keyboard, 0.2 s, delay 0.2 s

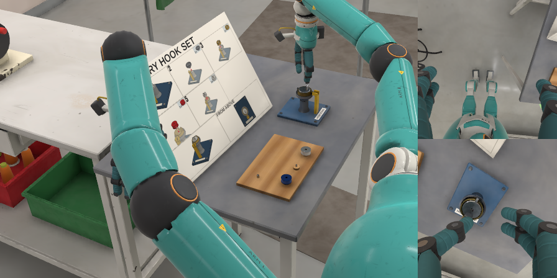R 203 839 1413, 0 100 0, -7 0 100, 36, tips 0 -27 145, 12 26 147, -12 26 147. L -170 687 859, 0 100 0, 42 0 91, 126, tips 0 75 145, 12 -74 147, -12 -74 147. Base. Camera 955, -4 59 80, 100 7 0

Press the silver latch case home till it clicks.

R> f5 x1
